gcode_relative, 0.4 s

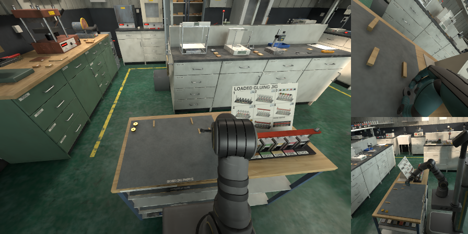R 515 -140 6, 0 0 -100, 86 -51 0, 10, tips 14 23 90, 15 54 91, 5 36 62. Base. Camera 23 150 632, 74 -8 -67, -10 -99 0

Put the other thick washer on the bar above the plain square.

G91 G1 X0.5 Y-0.3 Z1.4 A0.0 B0.0 C0.0 S0.0
M100 (thumb) 0.9 0.9 -1.0
M100 (index) 1.1 -2.1 -0.4
M100 (middle) 0.0 0.1 -4.3
